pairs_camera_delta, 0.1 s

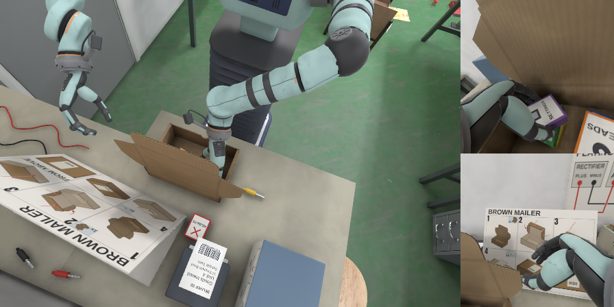R -291 -65 529, 50 70 51, -59 70 -39, 30, tips 13 18 105, 18 61 105, 4 60 105. L -72 51 682, -45 51 74, -38 -85 35, 48, tips 13 -9 105, 18 -70 105, 3 -70 105. Base. Camera 1552, 10 -42 -90

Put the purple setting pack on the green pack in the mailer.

R: position x=+0 y=-1 z=+0 grip=+1 thumb thumb_x=+0 thumb_y=+0 thumb_z=+0 index index_x=+0 index_y=+0 index_z=+0 middle middle_x=+0 middle_y=+0 middle_z=+0 | L: position x=+0 y=+0 z=+0 rotation rx=-0.1 ry=+0.0 rz=+0.0 grip=+1 thumb thumb_x=+0 thumb_y=+1 thumb_z=+0 index index_x=+0 index_y=-1 index_z=+0 middle middle_x=+0 middle_y=-1 middle_z=+0 | base forward=+0 left=+0 turn_left=+0.0
